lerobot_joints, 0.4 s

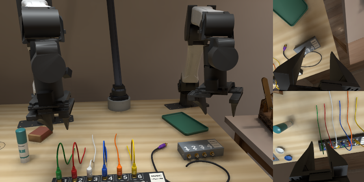R joints 6 25 73 81 88 16, 399 -245 127, 1 3 -100, 18 98 3, 34. L joints 21 31 66 80 96 -26, 427 197 121, 9 7 -99, 72 68 11, 75. Camera 977 -227 385, -91 29 -30, 30 95 0
{"right_j1.pos": 6.3, "right_j2.pos": 24.6, "right_j3.pos": 73.1, "right_j4.pos": 81.3, "right_j5.pos": 88.3, "right_j6.pos": 16.4, "right_grip.pos": 46, "left_j1.pos": 21.0, "left_j2.pos": 30.7, "left_j3.pos": 65.6, "left_j4.pos": 80.4, "left_j5.pos": 95.7, "left_j6.pos": -25.9, "left_grip.pos": 100}

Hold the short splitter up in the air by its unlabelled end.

{"right_j1.pos": 8.3, "right_j2.pos": 24.5, "right_j3.pos": 73.0, "right_j4.pos": 81.5, "right_j5.pos": 87.5, "right_j6.pos": 22.0, "right_grip.pos": 46, "left_j1.pos": 26.3, "left_j2.pos": 34.7, "left_j3.pos": 61.1, "left_j4.pos": 78.7, "left_j5.pos": 97.0, "left_j6.pos": -35.0, "left_grip.pos": 100}
